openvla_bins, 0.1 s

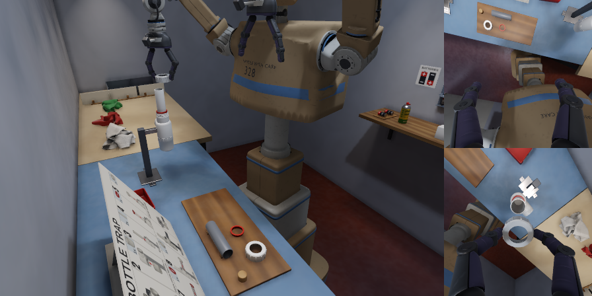R -212 -260 992, 3 89 45, -94 -13 32, 49, tips 0 -33 146, 0 33 146. L 104 -259 758, 3 89 46, -64 -33 69, 126, tips 0 75 146, 0 -74 147. Base. Camera 592, -3 -89 -46

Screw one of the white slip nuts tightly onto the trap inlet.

128 128 128 128 128 128 69 128 128 128 128 128 128 128 128 128 128 128 128 255 128 128 128 128 128 128 128 128 128
